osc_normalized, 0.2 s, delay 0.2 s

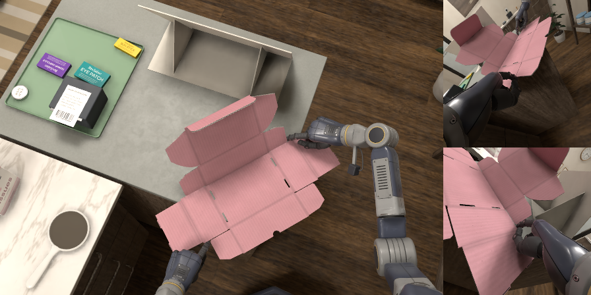R 595 -270 878, 16 18 -97, 65 72 24, 0, tips 33 78 94, 29 109 121, 6 40 64, -10 37 58, -22 37 54. L 380 161 878, 16 -13 -98, -72 66 -20, 0, tips 32 -78 94, 29 -110 122, 5 -40 64, -10 -38 59, -22 -38 55. Base. Camera 262 130 2096, 32 -12 -94, -34 -94 0

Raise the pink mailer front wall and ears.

[0.000, 0.000, 0.000, 0.000, 0.000, 0.000, 1.00, 0.000, 0.000, 0.000, 0.000, 0.000, 0.000, 0.000, 0.000, 0.000, 0.000, 0.000, 0.000, 0.000, 0.000, 0.000, 0.000, 0.000, 0.000, 0.000, 0.000, 0.000, 1.00, 0.000, 0.000, 0.000, 0.000, 0.000, 0.000, 0.000, 0.000, 0.000, 0.000, 0.000, 0.000, 0.000, 0.000, 0.000, 0.012, 0.051, -0.023]
